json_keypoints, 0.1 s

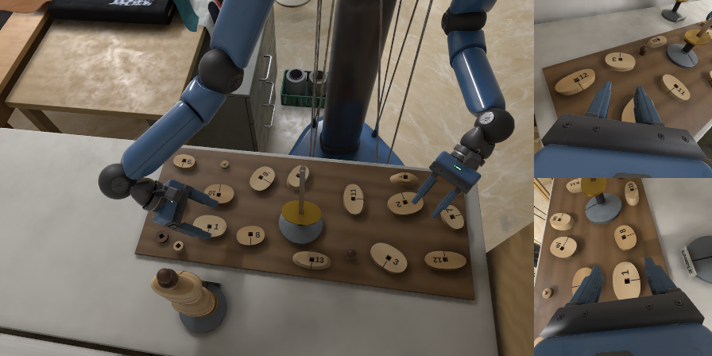R 489 -439 70, 12 72 -68, 99 -16 1, 72. L 483 70 80, 58 -60 -55, -73 -68 -2, 41. Base. Camera 835 -249 891, -48 -5 -88, 1 100 -6
{"right": {"points": [474.4, -525.5, 151.5, 443.6, -431.8, 69.0, 534.8, -446.4, 70.0]}, "left": {"points": [413.1, 142.7, 145.6, 460.6, 49.5, 79.4, 505.0, 91.1, 80.7]}, "base": [0.0, 0.0, 0.000]}

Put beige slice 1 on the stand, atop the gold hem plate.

{"right": {"points": [473.5, -526.3, 149.6, 443.3, -432.3, 67.3, 534.3, -448.3, 67.4]}, "left": {"points": [413.3, 142.9, 145.4, 460.8, 49.7, 79.2, 505.3, 91.3, 80.5]}, "base": [0.1, -0.1, 0.000]}
